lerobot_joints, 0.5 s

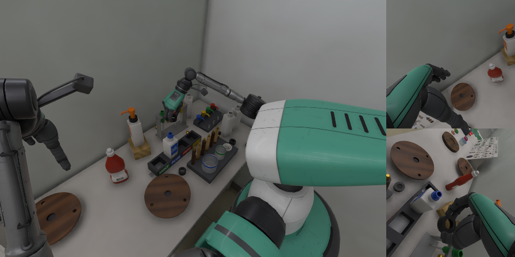R joints 91 34 -60 76 98 -86 -57, 588 -108 236, 19 -6 -98, -8 99 -7, 33, tips 15 22 124, 24 70 126, 7 70 125, -10 43 56, -22 42 51. L joints 109 59 -41 91 75 -114 23, 481 352 472, 0 -1 -100, -100 0 0, 96, tips 15 12 123, 21 -106 124, 4 -106 125, -13 -107 122, -28 -104 102. Torso joints 207. Base. Camera 97 348 800, 45 -57 -69, -74 -67 7
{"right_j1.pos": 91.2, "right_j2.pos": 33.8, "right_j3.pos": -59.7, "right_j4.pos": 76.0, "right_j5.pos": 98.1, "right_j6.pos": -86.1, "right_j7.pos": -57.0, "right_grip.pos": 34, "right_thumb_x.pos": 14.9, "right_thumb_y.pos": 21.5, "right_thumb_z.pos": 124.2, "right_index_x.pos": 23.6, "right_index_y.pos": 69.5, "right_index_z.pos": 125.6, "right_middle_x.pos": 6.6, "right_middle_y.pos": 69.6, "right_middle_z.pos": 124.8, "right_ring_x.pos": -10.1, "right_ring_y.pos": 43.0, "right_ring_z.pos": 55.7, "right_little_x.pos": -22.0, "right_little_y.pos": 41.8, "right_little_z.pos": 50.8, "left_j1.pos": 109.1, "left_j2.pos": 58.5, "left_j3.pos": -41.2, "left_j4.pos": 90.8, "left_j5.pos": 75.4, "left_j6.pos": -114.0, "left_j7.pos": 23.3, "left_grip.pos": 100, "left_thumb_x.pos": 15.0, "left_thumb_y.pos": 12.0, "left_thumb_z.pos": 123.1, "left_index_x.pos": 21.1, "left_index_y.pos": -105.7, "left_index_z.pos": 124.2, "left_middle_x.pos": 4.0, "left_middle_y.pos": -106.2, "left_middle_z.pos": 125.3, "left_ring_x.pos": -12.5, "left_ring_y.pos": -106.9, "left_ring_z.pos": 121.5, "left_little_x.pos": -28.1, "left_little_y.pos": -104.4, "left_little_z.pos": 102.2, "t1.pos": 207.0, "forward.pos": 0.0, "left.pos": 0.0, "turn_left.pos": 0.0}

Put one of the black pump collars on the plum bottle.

{"right_j1.pos": 90.9, "right_j2.pos": 29.3, "right_j3.pos": -59.8, "right_j4.pos": 83.1, "right_j5.pos": 99.3, "right_j6.pos": -87.5, "right_j7.pos": -54.9, "right_grip.pos": 19, "right_thumb_x.pos": 15.3, "right_thumb_y.pos": 33.2, "right_thumb_z.pos": 121.6, "right_index_x.pos": 22.7, "right_index_y.pos": 63.2, "right_index_z.pos": 124.3, "right_middle_x.pos": 6.5, "right_middle_y.pos": 64.9, "right_middle_z.pos": 123.2, "right_ring_x.pos": -10.2, "right_ring_y.pos": 43.6, "right_ring_z.pos": 55.4, "right_little_x.pos": -21.6, "right_little_y.pos": 41.9, "right_little_z.pos": 50.6, "left_j1.pos": 109.3, "left_j2.pos": 58.3, "left_j3.pos": -41.2, "left_j4.pos": 90.6, "left_j5.pos": 75.3, "left_j6.pos": -114.1, "left_j7.pos": 23.4, "left_grip.pos": 100, "left_thumb_x.pos": 15.0, "left_thumb_y.pos": 12.0, "left_thumb_z.pos": 123.1, "left_index_x.pos": 21.1, "left_index_y.pos": -105.7, "left_index_z.pos": 124.2, "left_middle_x.pos": 4.0, "left_middle_y.pos": -106.2, "left_middle_z.pos": 125.3, "left_ring_x.pos": -12.5, "left_ring_y.pos": -106.9, "left_ring_z.pos": 121.5, "left_little_x.pos": -28.1, "left_little_y.pos": -104.4, "left_little_z.pos": 102.2, "t1.pos": 206.2, "forward.pos": 0.1, "left.pos": 0.1, "turn_left.pos": 0.0}
